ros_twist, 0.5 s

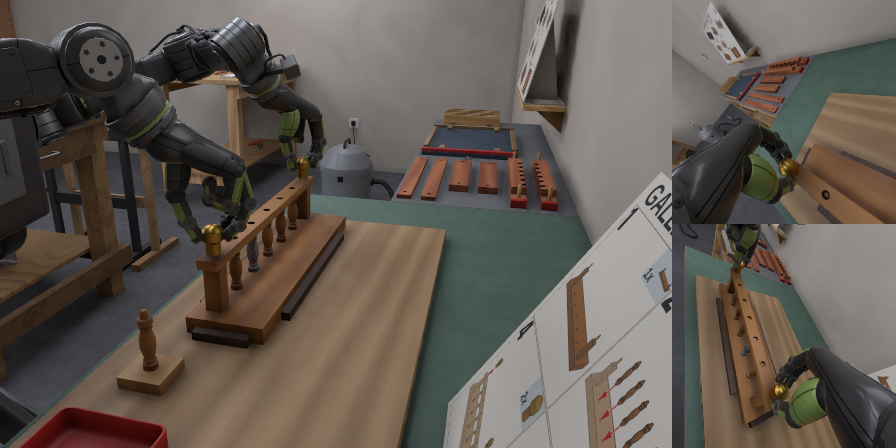R 529 -162 1006, 1 0 -100, 79 61 0, 19, tips 15 30 124, 24 64 125, 6 64 125, -10 43 56, -22 41 51. L 567 175 1004, 2 0 -100, -62 -79 -1, 20, tips 14 -29 124, 23 -64 125, 6 -64 125, -10 -43 56, -22 -41 51. Base. Camera 763 -738 1243, -14 92 -36, 99 15 0

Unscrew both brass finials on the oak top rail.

right_twist: {linear: {x: -0.001, y: 0.000, z: 0.001}, angular: {x: 0.00, y: -0.01, z: 0.02}}
right_gripper: {position: 0.004}
right_thumb: {thumb_x: -0.002, thumb_y: -0.020, thumb_z: 0.008}
right_index: {index_x: 0.002, index_y: 0.009, index_z: 0.004}
right_middle: {middle_x: 0.000, middle_y: 0.010, middle_z: 0.004}
right_ring: {ring_x: 0.000, ring_y: 0.000, ring_z: 0.000}
right_little: {little_x: 0.000, little_y: 0.000, little_z: 0.000}
left_twist: {linear: {x: -0.001, y: 0.001, z: 0.002}, angular: {x: -0.01, y: 0.00, z: 0.01}}
left_gripper: {position: 0.004}
left_thumb: {thumb_x: 0.000, thumb_y: -0.001, thumb_z: 0.000}
left_index: {index_x: 0.002, index_y: 0.002, index_z: 0.000}
left_middle: {middle_x: 0.000, middle_y: 0.001, middle_z: -0.002}
left_ring: {ring_x: 0.000, ring_y: 0.000, ring_z: 0.000}
left_little: {little_x: 0.000, little_y: 0.000, little_z: 0.000}
cmd_vel: {linear: {x: 0.000, y: 0.000}, angular: {z: 0.000}}
